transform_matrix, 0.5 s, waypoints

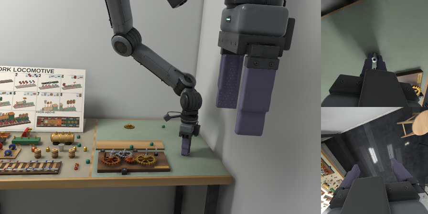R 303 -437 414, 0 0 -100, 0 -100 0, 94. L 353 310 19, 0 0 -100, -33 -94 0, 17. Base. Camera 192 -791 514, 4 96 -28, 100 -2 7
right matrix: 1.000 0.000 0.000 0.303 0.000 -1.000 0.000 -0.437 0.000 0.000 -1.000 0.414; gripper: 0.094
left matrix: 0.945 -0.328 -0.002 0.353 -0.328 -0.945 0.001 0.310 -0.002 0.000 -1.000 0.019; gripper: 0.017
base: 0.000 0.000 0.000

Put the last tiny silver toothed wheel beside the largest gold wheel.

right matrix: 1.000 0.000 0.001 0.303 0.000 -1.000 0.000 -0.437 0.001 0.000 -1.000 0.414
left matrix: 0.945 -0.328 0.001 0.340 -0.328 -0.945 0.001 0.304 0.001 -0.001 -1.000 0.064; gripper: 0.000
